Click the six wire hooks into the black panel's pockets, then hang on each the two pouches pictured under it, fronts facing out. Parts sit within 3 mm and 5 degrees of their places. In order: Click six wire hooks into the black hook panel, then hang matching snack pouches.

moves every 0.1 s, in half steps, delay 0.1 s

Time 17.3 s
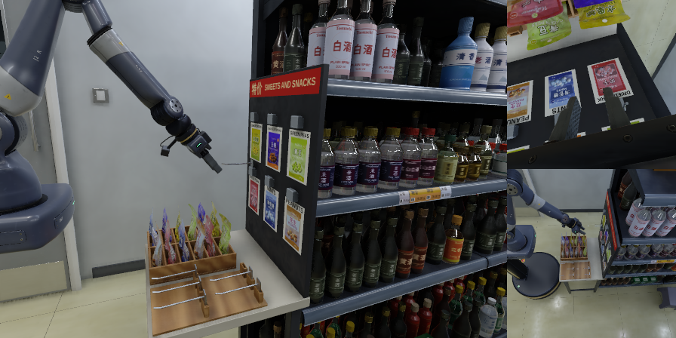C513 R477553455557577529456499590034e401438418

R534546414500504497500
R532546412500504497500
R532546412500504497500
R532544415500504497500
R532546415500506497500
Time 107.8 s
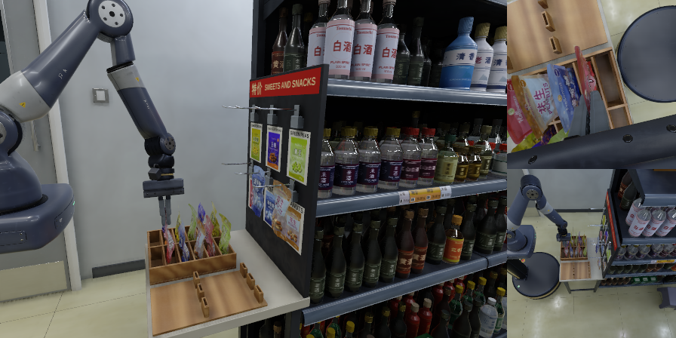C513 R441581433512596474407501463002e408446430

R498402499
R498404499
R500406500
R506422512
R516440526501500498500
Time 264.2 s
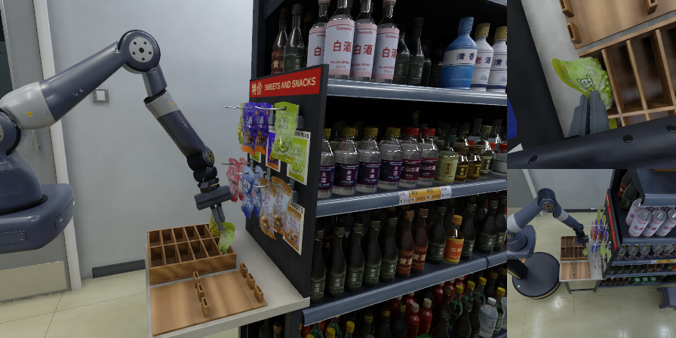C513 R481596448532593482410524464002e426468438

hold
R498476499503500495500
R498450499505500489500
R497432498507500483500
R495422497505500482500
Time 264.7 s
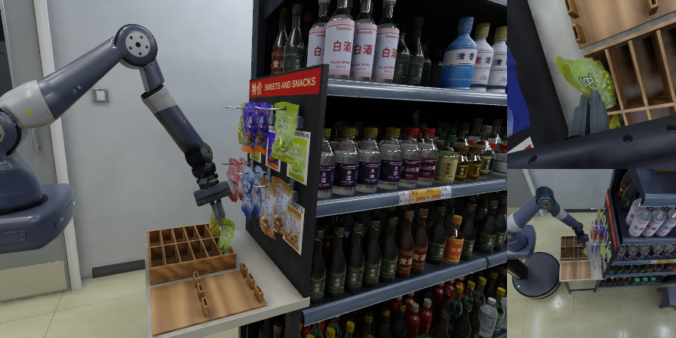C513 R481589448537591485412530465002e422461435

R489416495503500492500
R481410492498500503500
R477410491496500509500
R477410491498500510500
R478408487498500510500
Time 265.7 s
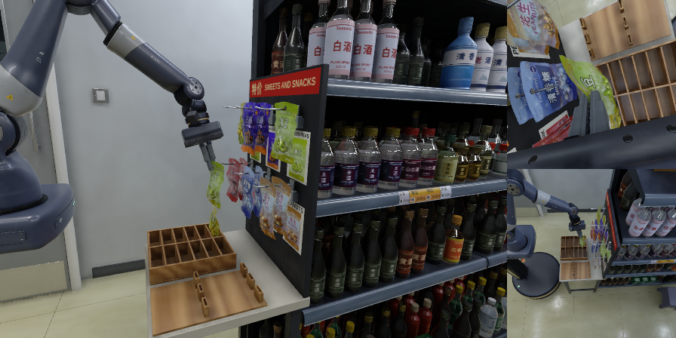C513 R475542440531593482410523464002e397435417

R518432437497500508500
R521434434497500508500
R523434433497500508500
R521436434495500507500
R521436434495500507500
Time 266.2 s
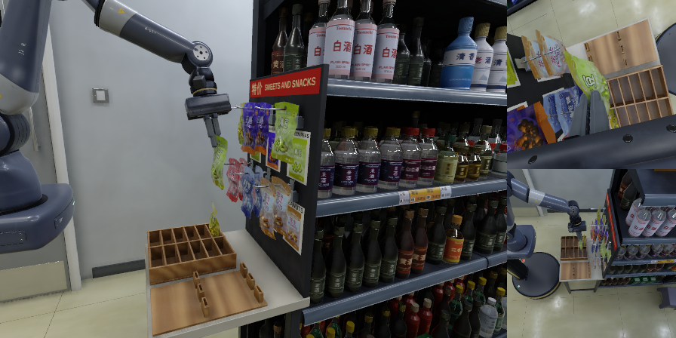C513 R481523422524595480408516463002e394432409

R525436437497500508500
R532442447497500508500
R540452460497502508500
R550464477496500509500
R553478493495500511500
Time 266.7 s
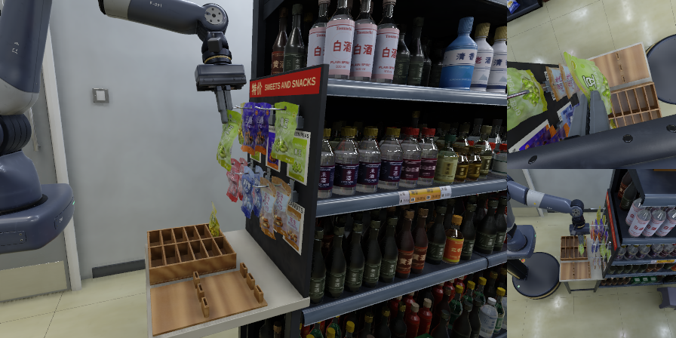C513 R490508409517596477407508463002e401435406

R545490505495500511500
R533496509495500507500
R517498504
R502498501500500500500
R498498499
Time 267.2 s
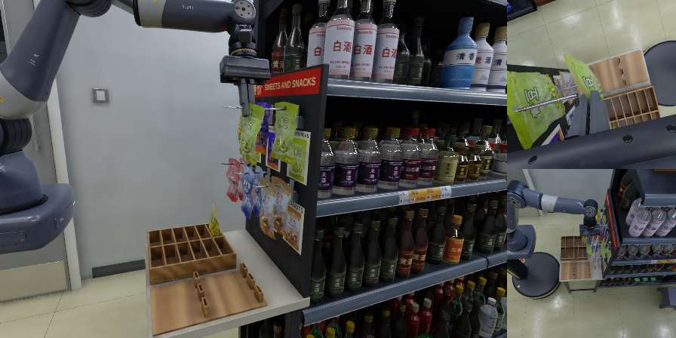C513 R500506410511596473407500463002e411442408

R498498499
hold
hold
hold
hold
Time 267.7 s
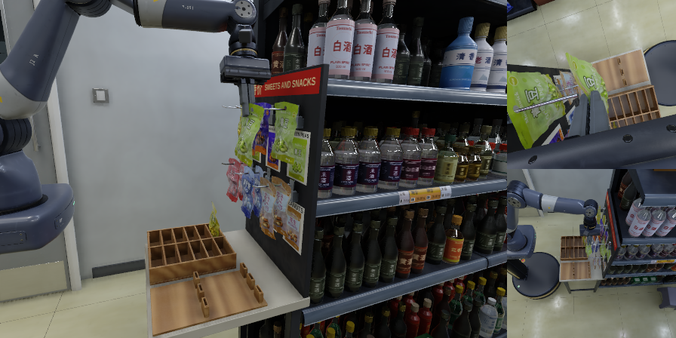C513 R500506410511596474407500463002e411442408

hold
hold
hold
hold
hold
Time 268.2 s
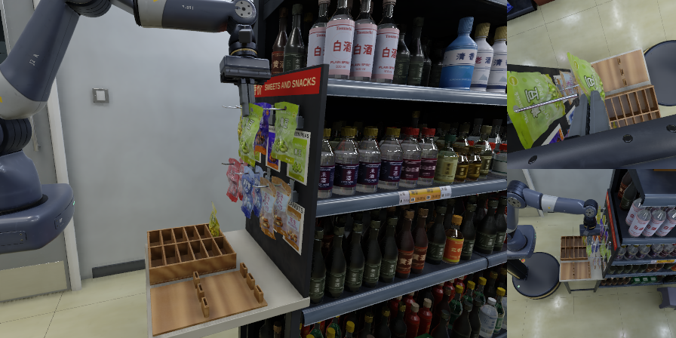C513 R500506410511596474407500463002e411442408

hold
hold
hold
hold
hold
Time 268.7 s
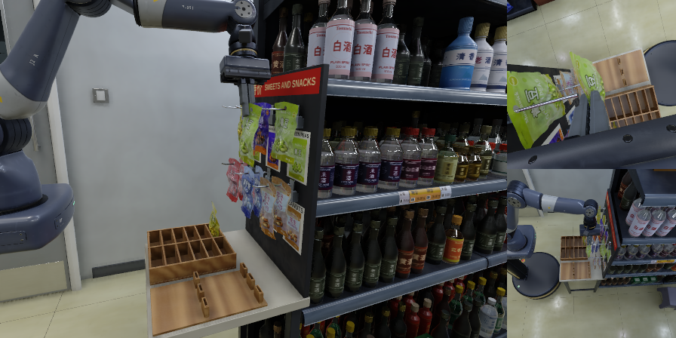C513 R500506410511596474407500463002e411442408

hold
R498484499
R500474500
R503480500
R506496502
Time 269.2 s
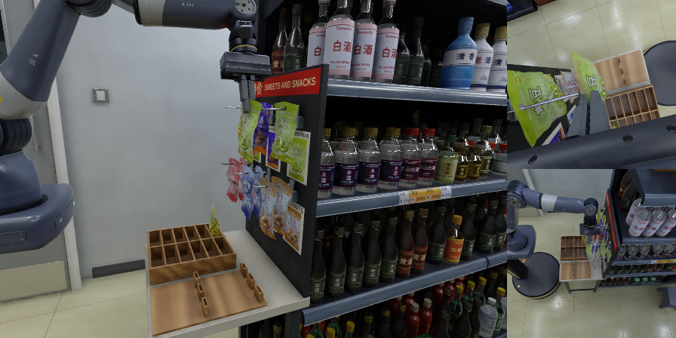C513 R500503410511596474407500463002e411442408

R508502503
R508502503
R506502502
R506502502
R504500501
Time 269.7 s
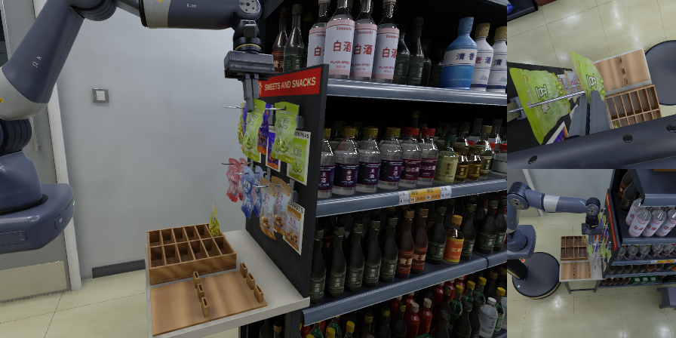C513 R502503411511596474407500463002e414444409

R504500501
R503500500
hold
hold
R518500505501502498500
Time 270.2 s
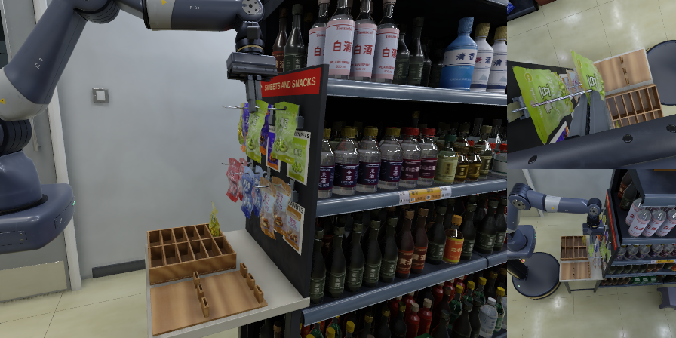C513 R504504411511596474407500463002e415444409

R535502512502506497500
R539502515502508497500
R534500511502506494500
R518498505
hold
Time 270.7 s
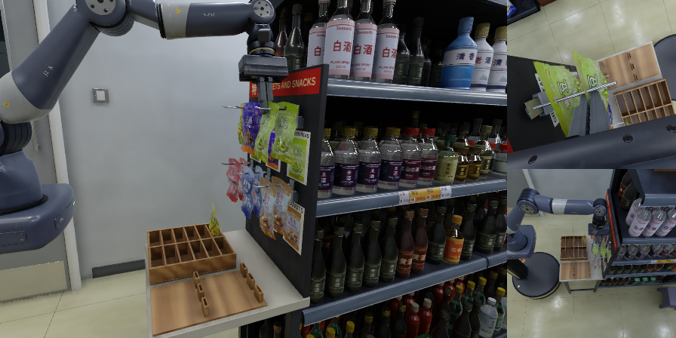C513 R512504415512596474405503468002e423452412

hold
hold
R498500499500502500516
hold
R497498498500500500500
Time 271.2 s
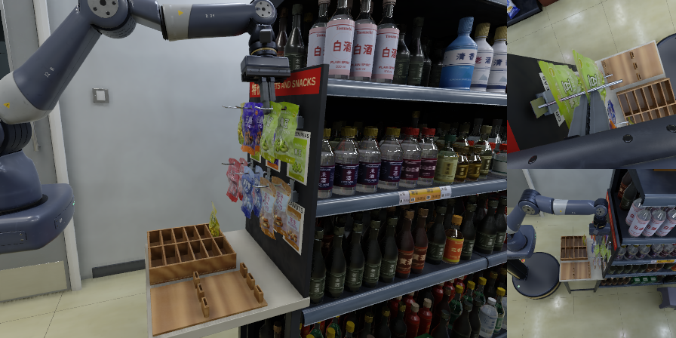C513 R512504415512596474405504468006e423452412

R497498498
hold
R496488502502500494500
R495470507505500486500
R494456508507500480500
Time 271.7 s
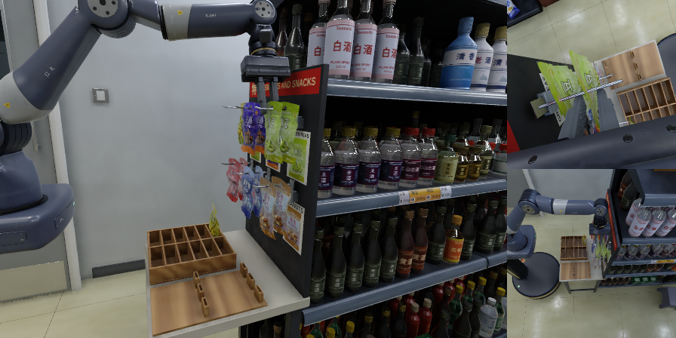C513 R512503415515596475405507468018e420449411

R494454508508500479500
R494468505504500483500
R496486502503500492500
hold
R500498497
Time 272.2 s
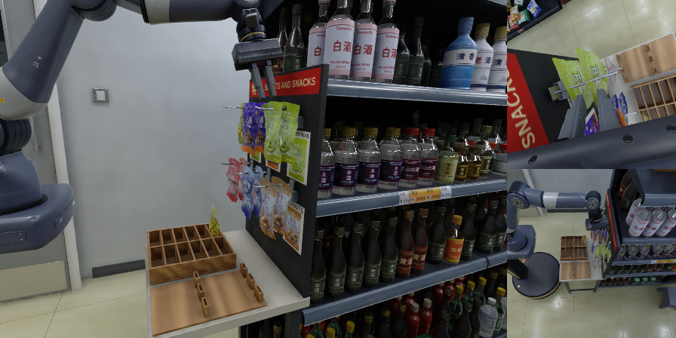C513 R511495417528594480407521469018e413443410

hold
hold
hold
hold
hold
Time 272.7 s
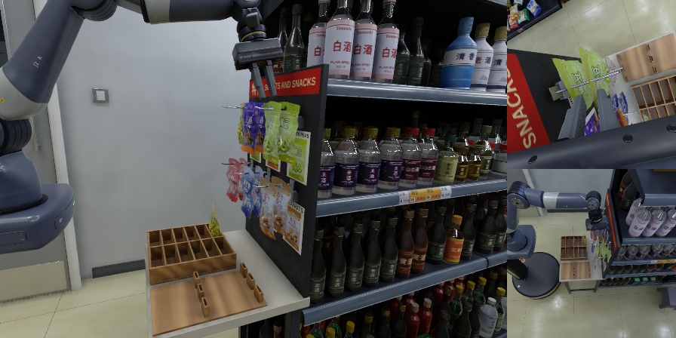C513 R511495417528594480407521469018e413443410

hold
R475498490500498497500
R448498481501496496500
R423496471502496494500
R413502471502494494500
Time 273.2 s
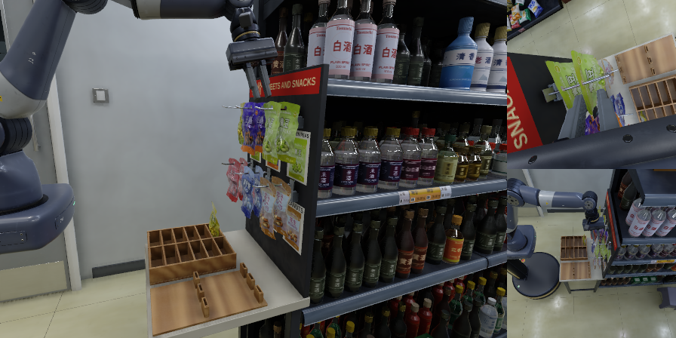C513 R504495414530593481408523467018e401435406

R415512485502494494500
R423526505502496494500
R439546531502498497500
R456560552502500497500
R470566564
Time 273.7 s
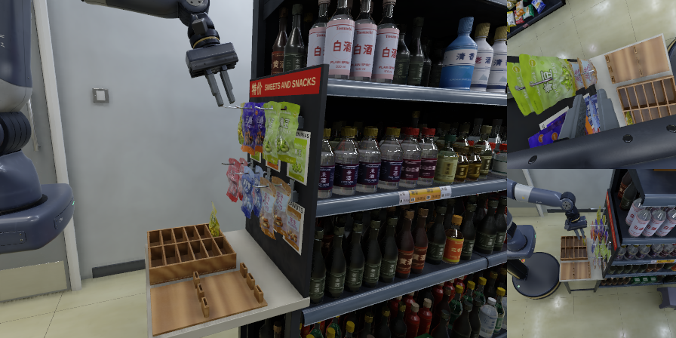C513 R485501414536592484411528464018e385429404

R473568569501500498503
R475568568
R475568568501500498500
R475568568
R475568568501500498500
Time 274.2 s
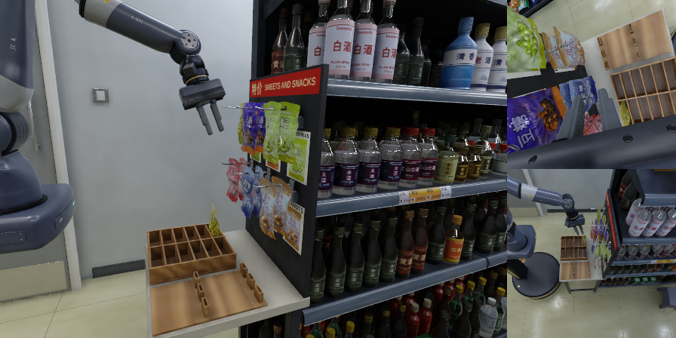C513 R478520432538591484411530465021e386430410

R473568569502498497500
R472568568
R472570568501500498500
R475570568502500497500
R475568568
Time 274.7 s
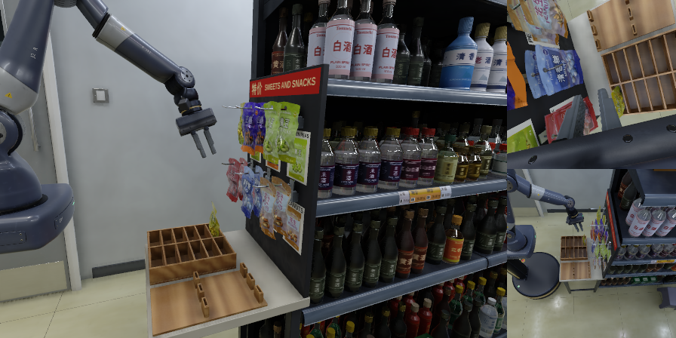C513 R469541453540590485412533465021e394436424

R475568568
R476568569501500498500
R480568564502500497503
R488572555
R500574549
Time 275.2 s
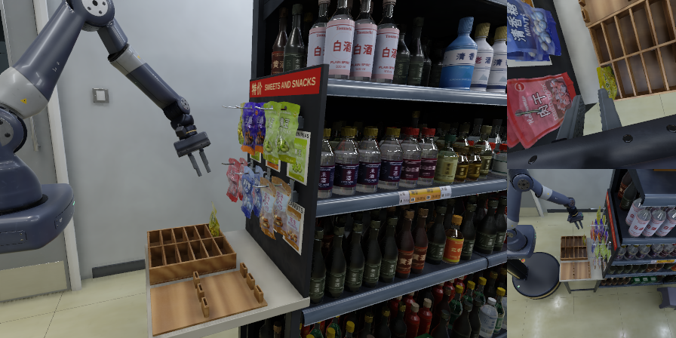C513 R463560472542590486413535465024e400447441

R512572535501500498500
R518562523
R521548512
R518532505
R509516501
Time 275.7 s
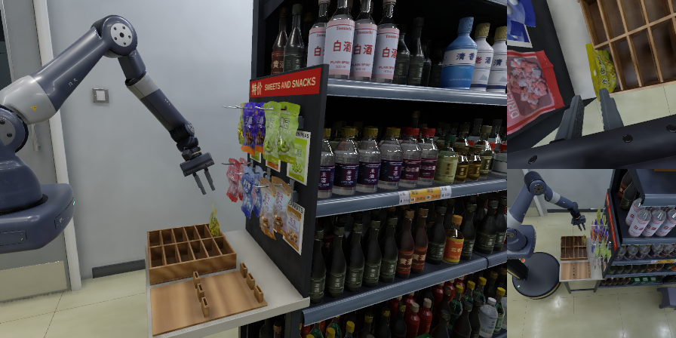C513 R467578480542590486413536465024e407459450

hold
hold
hold
hold
R501514491499500504500
R504530488499500509500
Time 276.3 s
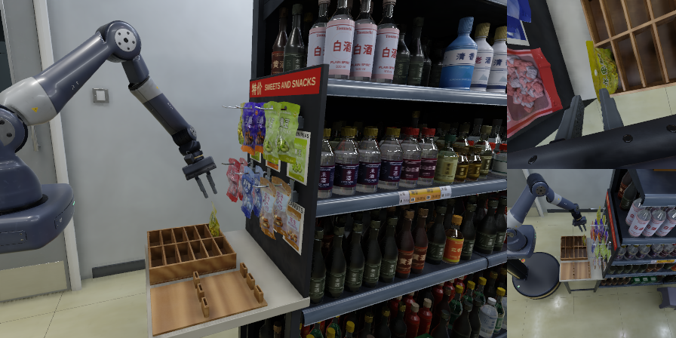C513 R468579480542590486413535465024e408460450

R505542486498500510500
R505542486498500510500
R506544485496500509500
R506540487498500506500
R505534489499500504500
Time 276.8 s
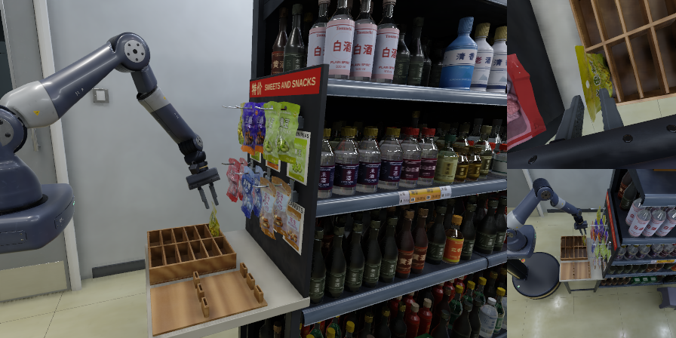C513 R470591477534593483410526464024e415469452

R504526491
R502514494499500502500
hold
hold
R500498497500500500476
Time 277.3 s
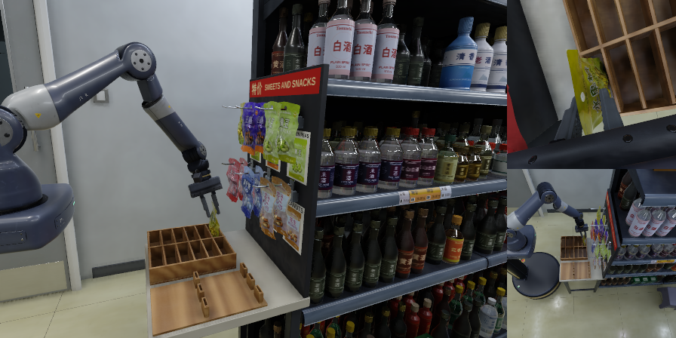C513 R471596476532593482410524464024e417472453

hold
hold
hold
hold
hold
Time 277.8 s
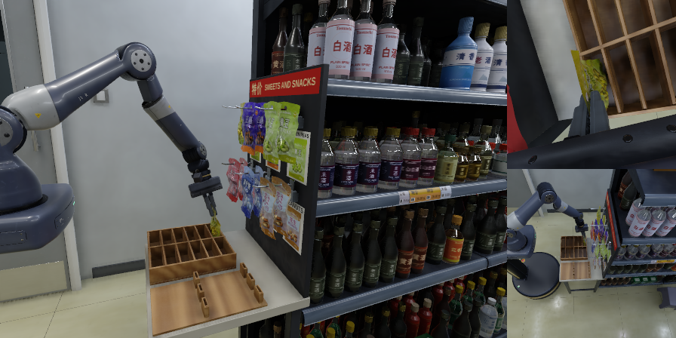C513 R471596475532593482410524464002e417472453

R498498499
hold
hold
hold
R500474497505500493500
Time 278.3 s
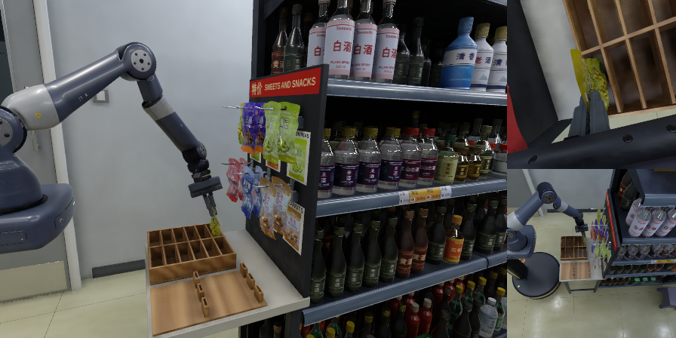C513 R471596476532593482410524464002e417472453

R498448499506500487500
R497428498507500483500
R495418497505500482500
R487412494503500492500
R481408492498500503500
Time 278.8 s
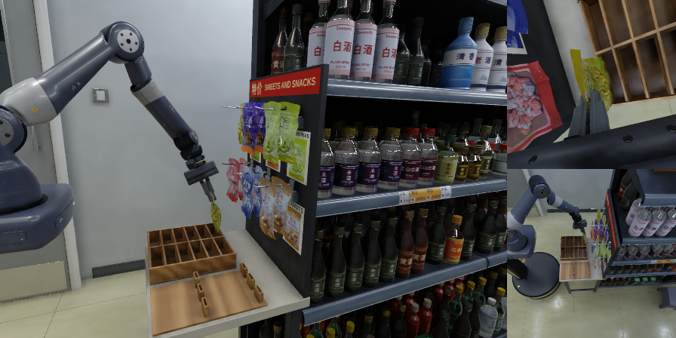C513 R469577475543590487413536465002e408457447

R478408490496500509500
R475406490495500511500
R475404487496500512500
R479404488496500512500
R484406489495502511500
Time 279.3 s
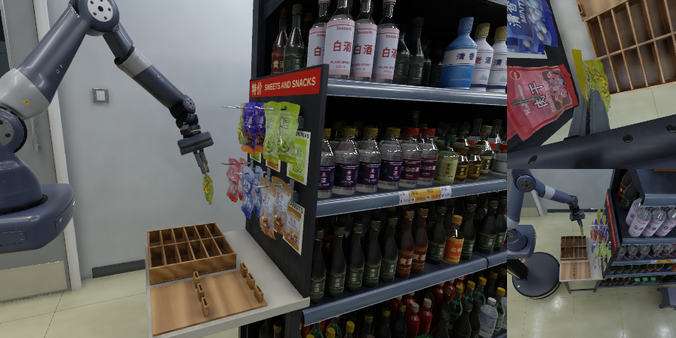C513 R464554473535592484411528464002e400445438

R488404489495502511500
R492404490495500511500
R495404489498500510500
R498402489498500510500
R501404488495500511500
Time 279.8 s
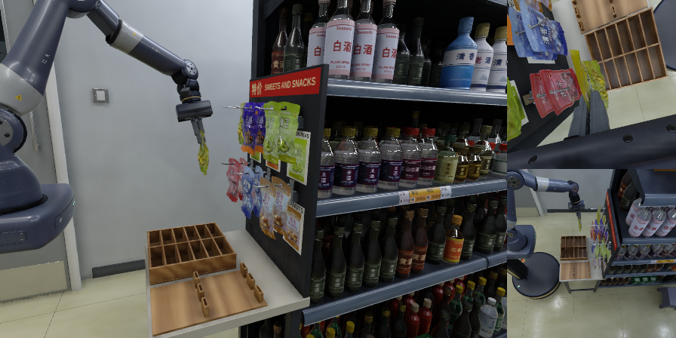C513 R461528470526595481409518464002e392437429

R511414495495500511500
R524424500495500511500
R537444506495500514500
R545466512495500514500
R544484514495500511500
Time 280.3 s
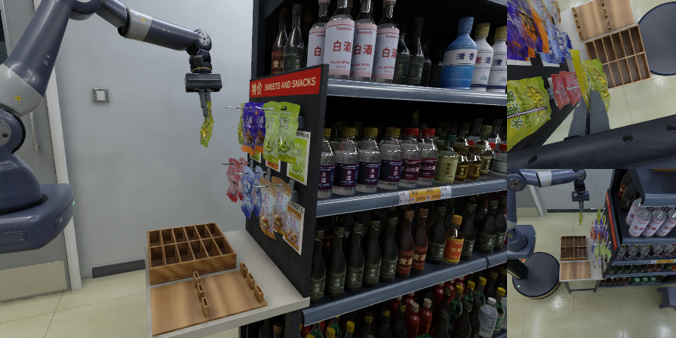C513 R469507472514596476407504463002e398441431

R535494510495500507500
R519498504
R506500499500500500500
hold
hold
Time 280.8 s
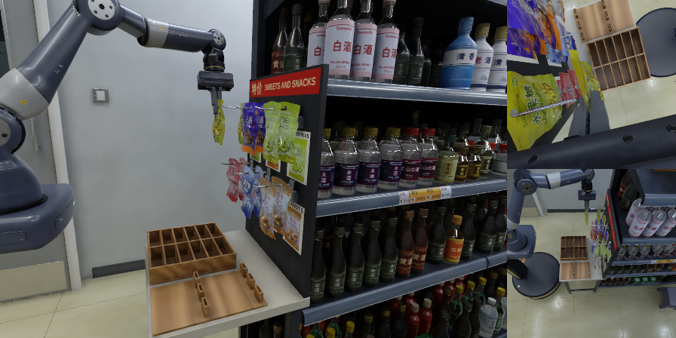C513 R474507474511596474407500463002e403445434

hold
R507498500
R513498502
R513500502
R510502500
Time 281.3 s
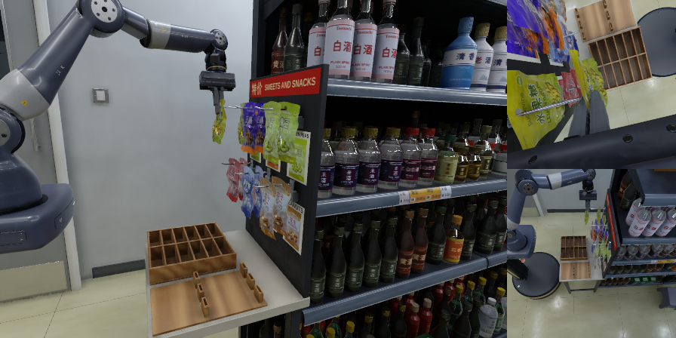C513 R476507474511596474407500463002e405447435

R509502501
R509502501
hold
R501498498
hold
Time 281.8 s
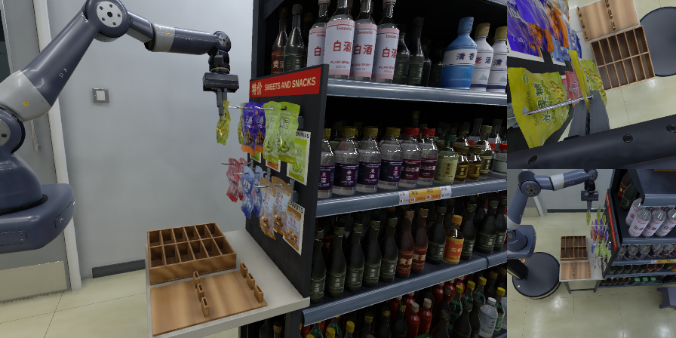C513 R478508475511596474407500463002e407449437

hold
hold
R518502503
R538504509501502498500
R541504511502502497500
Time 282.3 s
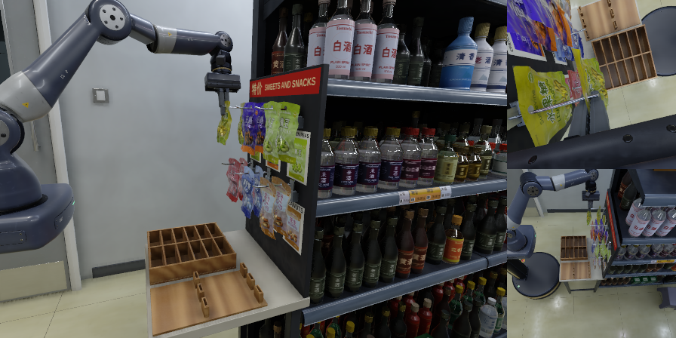C513 R481508476511596474407500463002e408450438

R534500511503500495500
R518498505
hold
hold
hold
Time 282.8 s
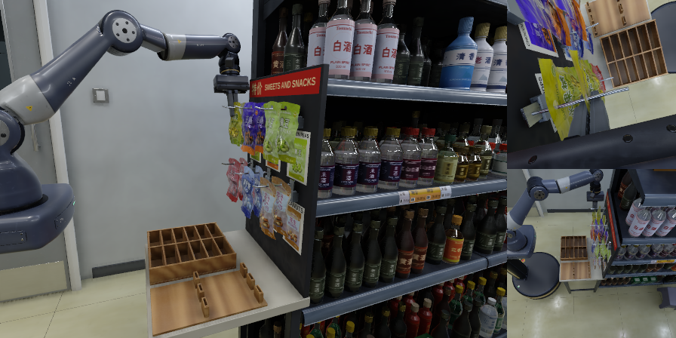C513 R487508478513596475407503463002e414456440

hold
R500498497500500500516
hold
hold
hold
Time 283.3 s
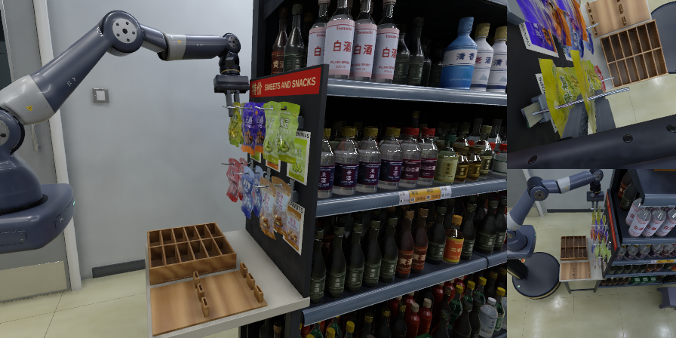C513 R488508478513596475407503463016e414457441

R497498498
R497488500501500496500
R495470504502500490500
R493454507506500485500
R493444510508500481500
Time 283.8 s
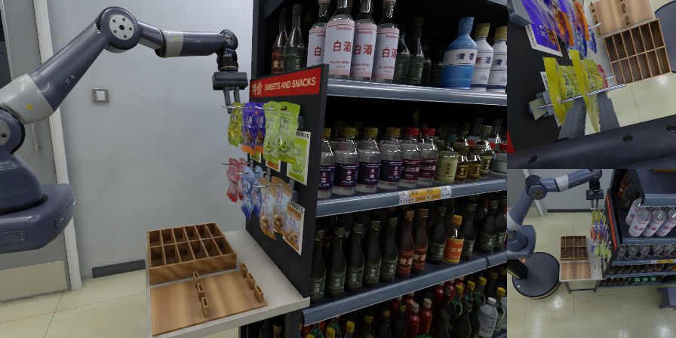C513 R487503480519596477407510464018e410453439

R490448508508500481500
R481464499505500486500
R464478489504500491500
R444488478504500491500
R426492470504500491500
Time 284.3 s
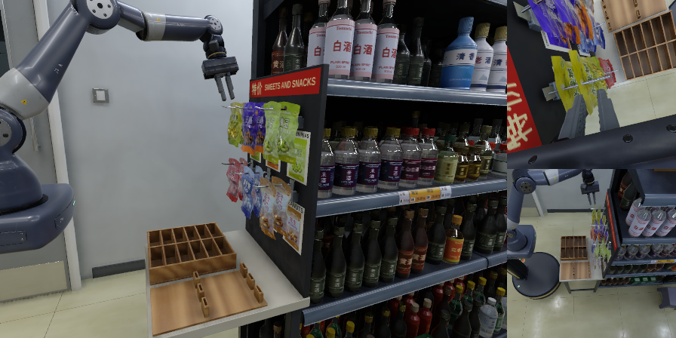C513 R481495480530594482409523464018e402445435

R415492468503500492516
R414490466504500491500
R415488465504500488529
R415486465504500488500
R420484468505500489521
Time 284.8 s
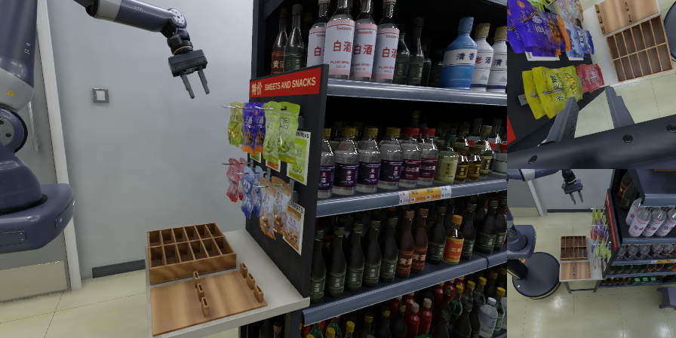C513 R458492471540590486413534465044e380430419

R433486473504500491500
R447488478502500494500
R466494486502500497500
hold
R500500497
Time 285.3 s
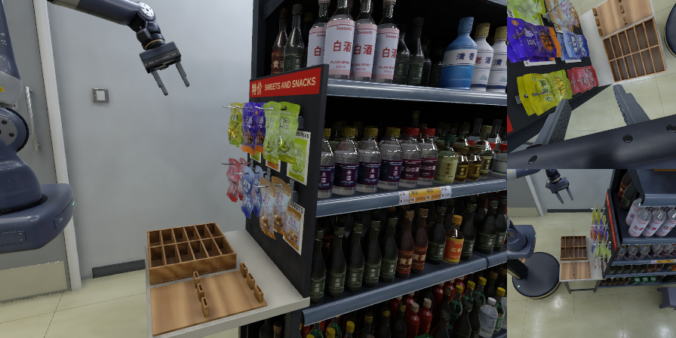C513 R444490465547588489415541466060e366426405

hold
hold
hold
hold
hold
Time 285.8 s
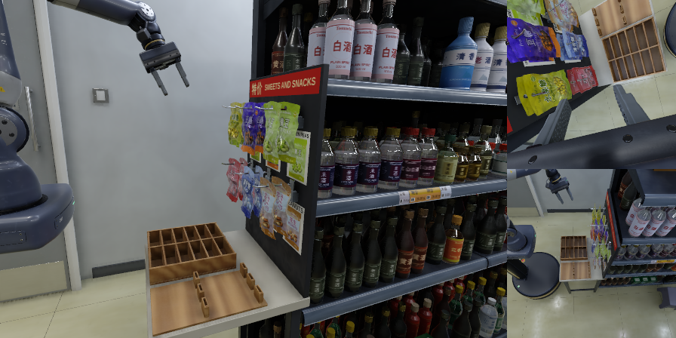C513 R444490465547588489415541466060e366426405

hold
hold
hold
hold
